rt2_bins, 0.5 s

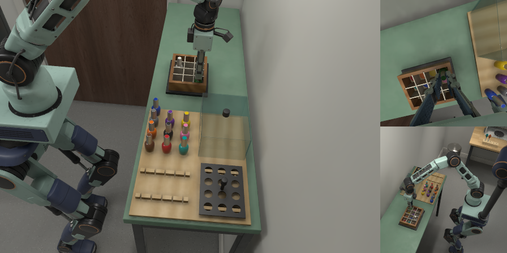R 522 227 89, 0 1 -100, -1 -100 -1, 16. Camera 482 -634 779, 2 65 -76, 100 5 7

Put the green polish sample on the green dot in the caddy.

0 128 128 123 128 128 128 204
